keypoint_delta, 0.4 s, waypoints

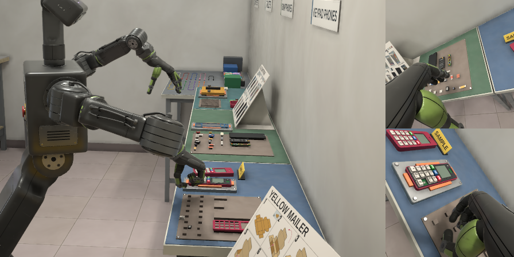R 4 585 1557, 0 100 0, 88 0 48, 5, tips 18 32 106, 18 62 107, 7 43 74, -10 40 66, -21 39 59. L -101 360 2012, 0 100 0, -95 0 -31, 96, tips 15 12 123, 21 -106 124, 4 -106 125, -13 -107 122, -28 -104 102. Base. Camera 1505, 1 24 97, 100 -3 0

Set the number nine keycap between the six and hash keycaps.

R492501422507499489491500506t500500500i500500500m500500500r500500500l500500500 L500500501500501500500501500 B500500500
